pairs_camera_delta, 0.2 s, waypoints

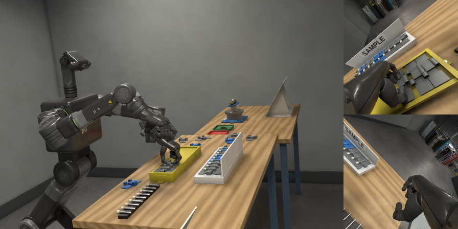R -38 105 1395, 11 98 18, 99 -8 -15, 21, tips 17 22 106, 17 73 107, 6 44 74, -10 40 66, -22 39 60. L 2 232 1786, 9 99 13, -93 3 37, 9, tips 18 -28 107, 19 -60 108, 7 -45 63, -10 -43 56, -22 -41 51. Base. Camera 580, -11 -98 -18

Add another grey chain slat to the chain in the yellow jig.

R: grip=+1 thumb thumb_x=+0 thumb_y=+0 thumb_z=+0 index index_x=+0 index_y=+0 index_z=+0 middle middle_x=+0 middle_y=+1 middle_z=+0 ring ring_x=+0 ring_y=+0 ring_z=+1 little little_x=+0 little_y=+0 little_z=+0 | L: position x=-3 y=+3 z=-7 rotation rx=+0.2 ry=+0.5 rz=+0.4 grip=-9 thumb thumb_x=+0 thumb_y=-3 thumb_z=-3 index index_x=+1 index_y=+8 index_z=-5 middle middle_x=+0 middle_y=+0 middle_z=+0 ring ring_x=+0 ring_y=+0 ring_z=+0 little little_x=+1 little_y=+0 little_z=+0
